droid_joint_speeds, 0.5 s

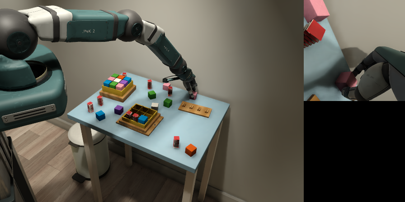R joints -18 93 45 0 -34, 761 219 29, 27 -27 -92, 71 70 0, 15, tips 15 26 125, 15 68 126, 6 44 72. Torso joints 816. Base. Camera 103 -634 743, 36 72 -59, 90 -44 2

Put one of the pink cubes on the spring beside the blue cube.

[0.01, 0.05, -0.14, 0.18, 0.23, 1.00, 0.000, 0.002, 0.000, 0.000, -0.002, -0.001, 0.000, 0.000, -0.006, 0.000, 0.000, 0.000, 0.000]
